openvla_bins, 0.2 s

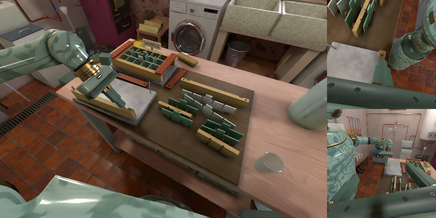R 274 -21 165, -95 -13 27, 23 -91 35, 110. L -145 -19 449, 53 67 52, -41 74 -54, 0. Base. Camera 462, 0 -59 -81

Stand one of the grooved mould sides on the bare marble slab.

128 128 128 128 128 128 255 128 130 130 128 128 128 0 128 128 128
